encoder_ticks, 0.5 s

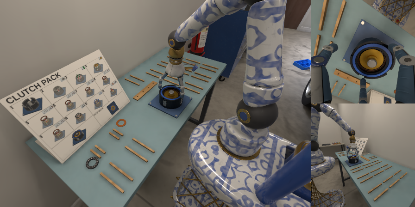R joints 32 17 17 120 -12 44 -97, 422 -128 88, 0 -7 -100, 0 100 -7, 132, tips 0 -74 147, 64 37 147, -64 37 147. Torso joints 521. Base. Camera 117 472 604, 42 -59 -69, -82 -58 0
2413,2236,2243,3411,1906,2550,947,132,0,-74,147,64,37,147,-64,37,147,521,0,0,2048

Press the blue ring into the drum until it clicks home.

2423,2229,2265,3416,1961,2556,920,98,0,-61,147,45,26,147,-47,27,147,521,0,0,2048
